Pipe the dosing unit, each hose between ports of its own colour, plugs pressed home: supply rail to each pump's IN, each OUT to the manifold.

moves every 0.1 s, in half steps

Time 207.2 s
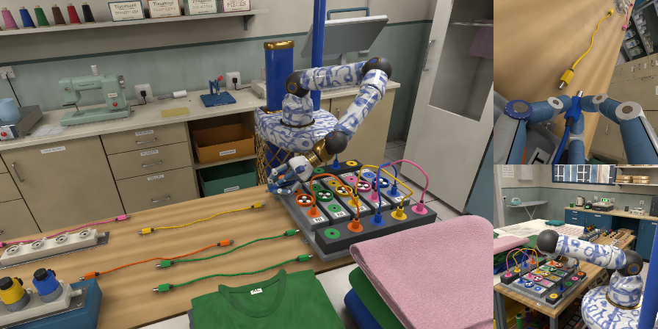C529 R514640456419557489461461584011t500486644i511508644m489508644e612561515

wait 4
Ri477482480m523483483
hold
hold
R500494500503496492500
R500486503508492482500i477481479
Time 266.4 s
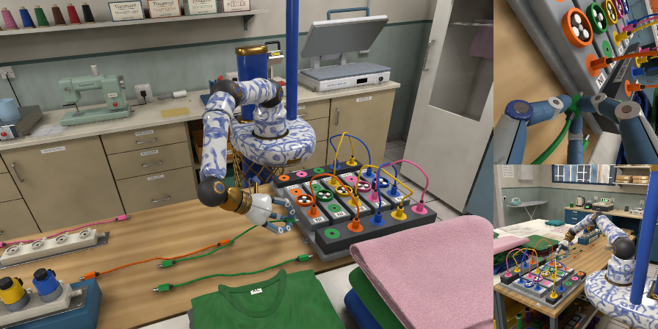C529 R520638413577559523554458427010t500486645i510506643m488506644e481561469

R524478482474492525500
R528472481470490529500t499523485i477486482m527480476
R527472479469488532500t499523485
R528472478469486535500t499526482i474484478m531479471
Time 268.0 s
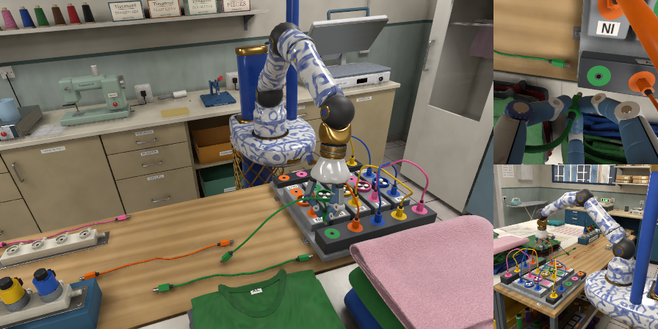C529 R542618394488597478598509485009t500487644i510506643m489507644e529527480

R522486489496516522500
R516492497499536511500t500528481i469482471m534480468
R510498502503550503500t500523486i475485479m529483476
R507500505503556500500i475485480m529483477
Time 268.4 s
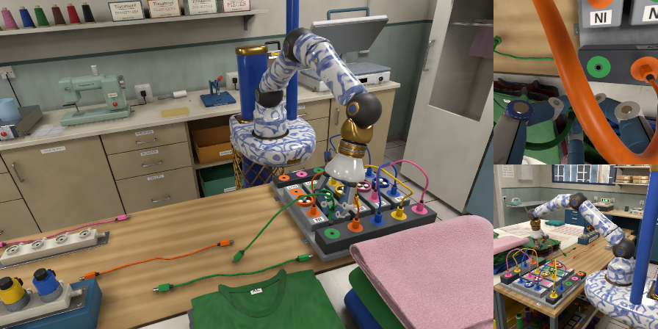C529 R545616392474595482592518464009t500487644i510506643m489507644e538532478

R505500506503558500500t500522486
R508500506501560502500m528483477
R507502505501560502500t500524484i473484477m530482474
R508504506500558503500t500527482i470482473m533480470
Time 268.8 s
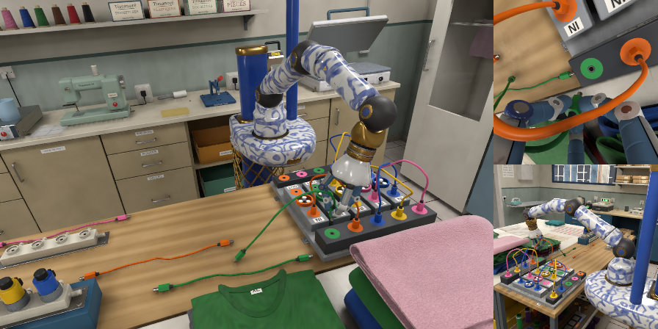C529 R546616394469595493572518433009t500486644i510506643m489507644e543540473

R508506506500554506500t500530479i467481468m536479465
R507516508500542506500
R508530509500530503500t500528481i469482471m534480468
R505540509500516503500t500523486i474485479m529483476
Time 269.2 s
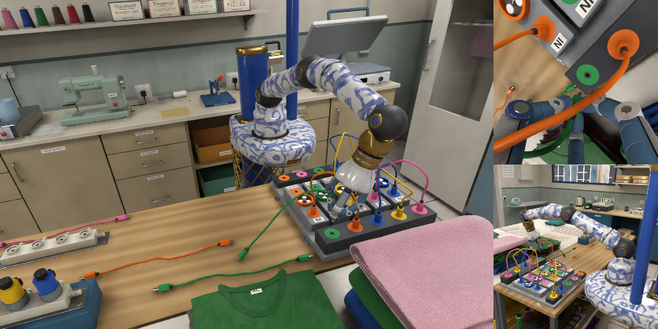C529 R548620396466594505542520411009t500487644i510506643m489507644e546549470

R505542509t500521488i477486482m527484479
R502534506
R500520503i476486481
R500508500
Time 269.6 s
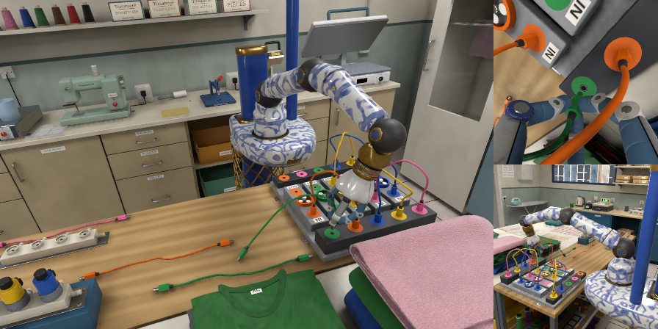C529 R549627397466594506540520411010t500486644i510506643m489507644e547551469

hold
R500500500
hold
hold
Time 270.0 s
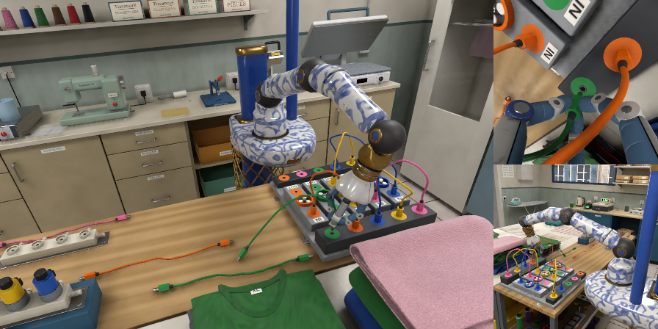C529 R549627397466594506540520411010t500486645i510506643m489507644e547551469

R498504501499500496500
R497508500499500493500
R497510500499500493500
R497512500499500493500
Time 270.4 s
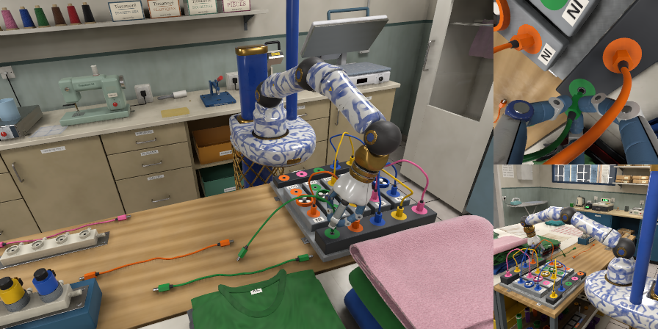C529 R549629397469595506541518411010t500486645i510506643m489507644e545550469

R497514500498500494500
R497512500
R500510500
Rt500523485i474485479m529483476
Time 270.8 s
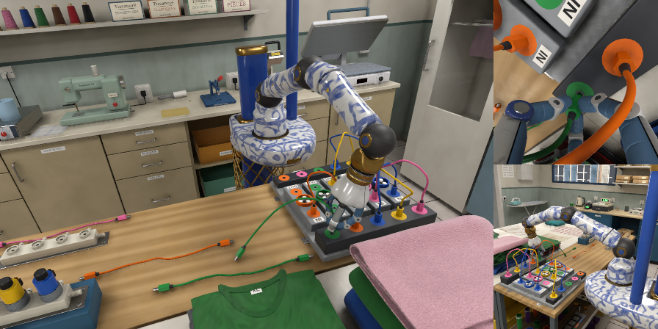C529 R548631397472596504541516410009t500486645i510506643m489507644e544549469

Rt500526483i471483475m532481472
Rt500529479i468481470m535479467
R498504501t500530478i467481468m536479465
hold
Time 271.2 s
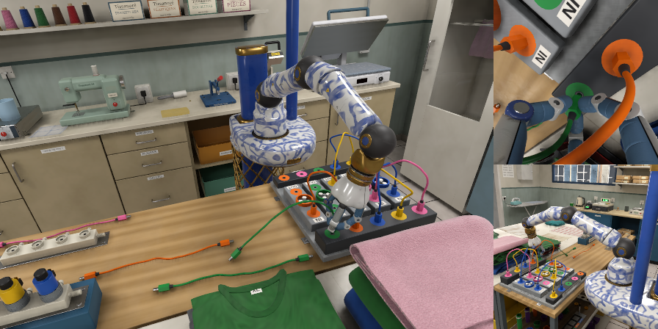C529 R548631397472596504541516410009t500487644i510506643m489507644e544549469

hold
hold
R500506500
R498510501
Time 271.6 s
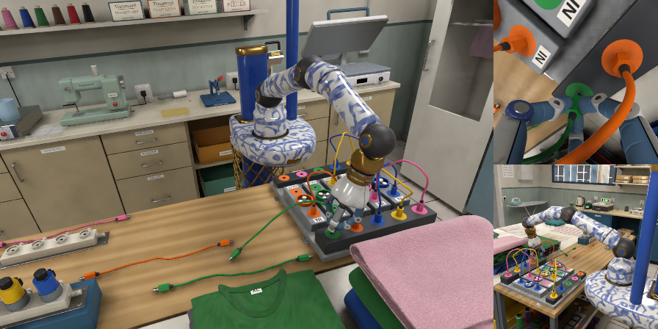C529 R548631397472596504541516410009t500487644i510506643m489507644e544549469

R498514501
R497518500
R497520500
R497526500
